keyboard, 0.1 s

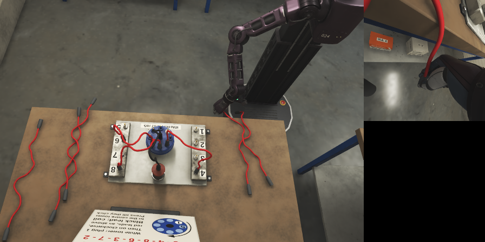R 327 1331 726, 6 95 30, -70 26 -67, 10, tips 9 28 106, 18 48 106, 2 52 108, -8 33 56, -18 33 50. Base. Camera 2069, 7 90 44, 100 -8 0

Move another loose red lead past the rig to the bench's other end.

> r15 x10
